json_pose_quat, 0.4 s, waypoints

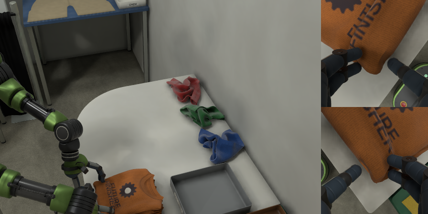R 365 -254 90, 50 23 -84, 81 -47 35, 35, tips 0 -27 146, 12 25 147, -12 26 146. L 363 -116 91, 50 -23 -84, -81 -47 -35, 35, tips 0 27 145, 12 -25 146, -12 -25 146. Base. Camera 346 -946 1152, 23 72 -65, 95 -30 0
{"right": {"position": [0.365, -0.254, 0.090], "rotation": [0.038, 0.808, 0.515, 0.283], "gripper": 0.035, "thumb": [0.000, -0.027, 0.146], "index": [0.012, 0.025, 0.147], "middle": [-0.012, 0.026, 0.146]}, "left": {"position": [0.363, -0.116, 0.091], "rotation": [0.036, -0.810, 0.512, -0.284], "gripper": 0.035, "thumb": [0.000, 0.027, 0.145], "index": [0.012, -0.025, 0.146], "middle": [-0.012, -0.025, 0.146]}, "base": [0.000, 0.000, 0.000]}

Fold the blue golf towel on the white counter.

{"right": {"position": [0.340, -0.254, 0.158], "index": [0.012, 0.026, 0.146]}, "left": {"position": [0.339, -0.116, 0.159], "gripper": 0.034}}
